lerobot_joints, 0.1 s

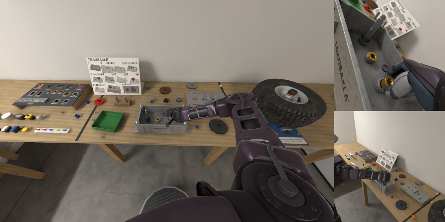R joints 70 47 -112 94 15 -43 83, 539 -205 57, 12 -11 -99, 98 15 10, 18, tips 12 24 104, 20 55 105, 5 55 104, -9 36 47, -18 35 43. Torso joints 805. Base. Head -20 50. Camera 124 -29 672, 60 -22 -77, -34 -94 0
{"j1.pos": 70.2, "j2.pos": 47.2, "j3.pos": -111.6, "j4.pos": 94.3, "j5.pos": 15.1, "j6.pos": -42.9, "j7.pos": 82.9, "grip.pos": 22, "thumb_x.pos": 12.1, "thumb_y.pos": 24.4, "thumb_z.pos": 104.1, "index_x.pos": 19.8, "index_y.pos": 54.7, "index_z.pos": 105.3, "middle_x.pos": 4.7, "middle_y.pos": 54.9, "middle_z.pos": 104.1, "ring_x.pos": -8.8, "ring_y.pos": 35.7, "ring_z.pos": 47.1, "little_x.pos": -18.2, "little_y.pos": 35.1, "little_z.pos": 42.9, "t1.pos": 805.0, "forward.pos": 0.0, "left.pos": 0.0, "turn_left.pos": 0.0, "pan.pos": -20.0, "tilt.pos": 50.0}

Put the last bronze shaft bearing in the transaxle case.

{"j1.pos": 69.2, "j2.pos": 47.0, "j3.pos": -111.2, "j4.pos": 93.6, "j5.pos": 13.7, "j6.pos": -42.7, "j7.pos": 83.5, "grip.pos": 4, "thumb_x.pos": 13.1, "thumb_y.pos": 32.5, "thumb_z.pos": 102.1, "index_x.pos": 18.9, "index_y.pos": 49.9, "index_z.pos": 104.3, "middle_x.pos": 4.7, "middle_y.pos": 49.5, "middle_z.pos": 102.0, "ring_x.pos": -9.0, "ring_y.pos": 35.9, "ring_z.pos": 46.8, "little_x.pos": -17.8, "little_y.pos": 35.1, "little_z.pos": 42.9, "t1.pos": 805.0, "forward.pos": 0.1, "left.pos": 0.2, "turn_left.pos": 0.0, "pan.pos": -20.0, "tilt.pos": 50.0}
